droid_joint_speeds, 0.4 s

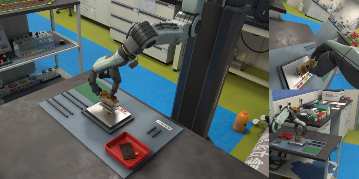R joints -10 7 98 -33 -88 63, 581 -13 113, 0 0 -100, 56 -83 0, 32, tips 20 30 148, 31 81 150, 8 82 150, -13 50 72. Torso joints 762. Base. Camera 1066 585 641, -61 -57 -56, -71 70 8

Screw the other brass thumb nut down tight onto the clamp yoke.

[0.31, -0.22, 0.26, 0.67, 0.60, -1.39, 0.74, -0.001, 0.004, 0.000, 0.002, -0.006, 0.000, 0.000, -0.006, 0.000, 0.000, -0.004, 0.015, 0.000, 0.000, 0.000, 0.000]
